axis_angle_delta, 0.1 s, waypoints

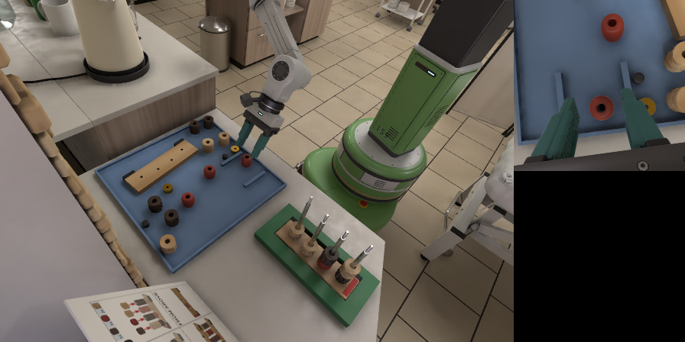R 709 27 797, 48 14 -87, 29 -96 0, 48. Base. Camera 1004 497 1366, -38 -52 -77, -88 47 11

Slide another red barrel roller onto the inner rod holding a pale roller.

position: -0.2 0.1 -4.2; rotation: -0.18 -0.03 0.98 0.4
base: 0.0 0.0 0.0
